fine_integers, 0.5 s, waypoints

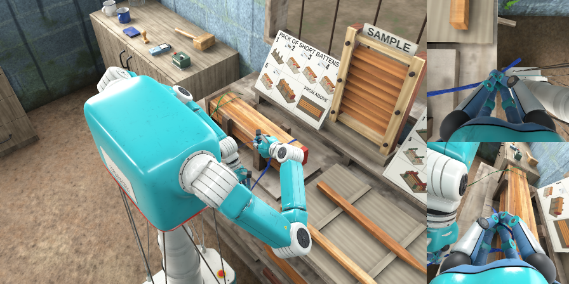R 398 -46 1039, 13 88 -46, 91 -29 -29, 0, tips 0 -4 125, 7 0 126, 0 4 127, -7 0 127. L 293 -113 862, 0 -58 -81, -71 -58 41, 0, tips 0 3 124, 7 0 128, 0 -5 127, -6 0 128. Base. Camera -320 -792 2093, 40 58 -71, 79 -62 -6
39819,-4650,103949,-18471,-11189,-8341,0,0,-365,12495,727,0,12553,0,443,12720,-675,0,12660,29276,-11262,86196,23563,-9747,3138,0,0,282,12442,650,0,12791,0,-486,12717,-633,0,12787,0,0,0

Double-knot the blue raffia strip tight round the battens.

38963,-4135,102160,-17397,-15046,-9352,0,0,1474,11360,-1847,0,10722,0,-2366,11053,1983,0,10851,29255,-12078,86282,23494,-8857,4841,0,0,-1412,11348,-2471,0,10918,0,2446,10895,2356,0,10978,-1,0,0
